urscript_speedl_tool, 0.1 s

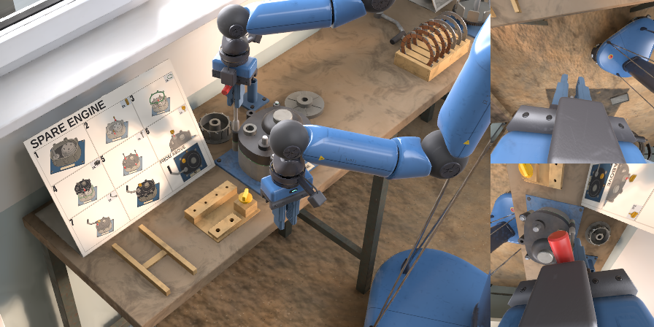R -27 1199 1459, 0 100 0, -92 0 38, 10. L 80 1215 1089, 0 100 0, 88 0 47, 19. Base. Camera 1402, 0 70 72, 100 0 0

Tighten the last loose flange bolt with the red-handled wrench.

speedl(in_tool([0.003, 0.005, 0.001, 0.00, -0.01, 2.04]), a=5) # right
rq_move(255) # right
speedl(in_tool([0.000, 0.000, 0.000, 0.00, 0.00, 0.00]), a=5) # left
rq_move(205) # left
set_base([0.000, 0.000, 0.00])
